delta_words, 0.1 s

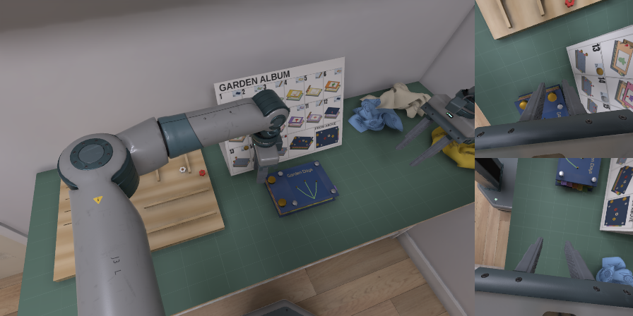R 499 583 426, -25 97 -8, -32 0 95, 50. L 73 644 397, 1 100 1, -15 -1 99, 38. Base. Camera 1522, 1 82 57, 100 -1 0

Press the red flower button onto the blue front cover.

R right 0 tipaway 0 L left 80 down 4 near 12 tipnear 1
